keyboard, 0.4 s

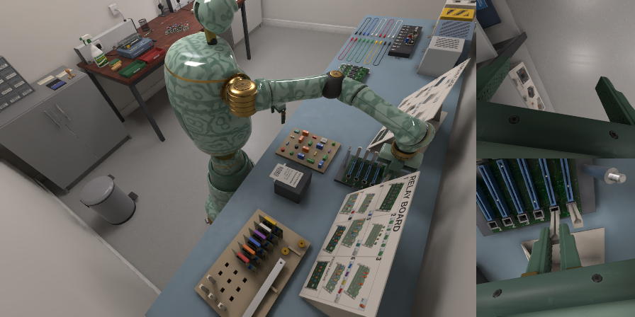R 422 755 483, 0 100 -1, 83 0 -55, 11. L 96 991 1122, 0 100 0, -43 0 90, 110. Base. Camera 1697, -12 77 63, 99 15 0

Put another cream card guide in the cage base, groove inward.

R> f8 i1 x5
